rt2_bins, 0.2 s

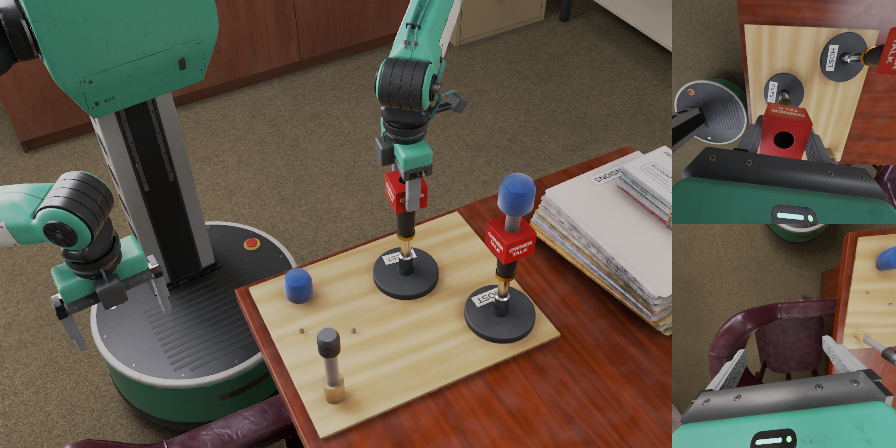R 651 -225 247, 0 0 -100, 0 100 0, 110. L 618 263 215, 0 0 -100, 97 -25 0, 53. Camera 1372 -248 1036, -64 32 -70, 50 86 -6

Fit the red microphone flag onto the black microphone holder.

0 128 128 128 128 128 128 0 128 128 122 128 128 127 145
